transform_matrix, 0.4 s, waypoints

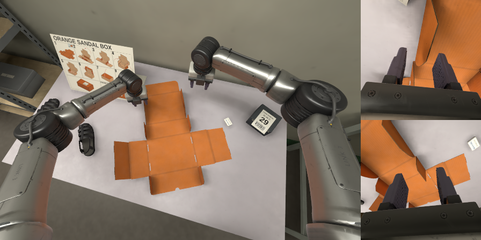R 601 -82 245, 0 0 -100, -16 -99 0, 50. L 591 205 104, -1 0 -100, 18 -98 0, 46. Base. Head 0 69. Camera 216 0 804, 36 0 -93, 0 -100 0
right matrix: 0.986 -0.164 0.002 0.601 -0.164 -0.986 0.000 -0.082 0.002 -0.001 -1.000 0.245; gripper: 0.050
left matrix: 0.983 0.182 -0.006 0.591 0.182 -0.983 0.000 0.205 -0.006 -0.001 -1.000 0.104; gripper: 0.046
base: 0.000 0.000 0.000
head: 0.000 1.200

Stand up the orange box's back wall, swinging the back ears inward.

right matrix: 0.987 -0.163 0.002 0.601 -0.163 -0.987 0.000 -0.082 0.002 -0.001 -1.000 0.245
left matrix: 0.983 0.181 -0.005 0.591 0.181 -0.983 -0.001 0.205 -0.005 0.000 -1.000 0.056; gripper: 0.020
head: -0.002 1.199
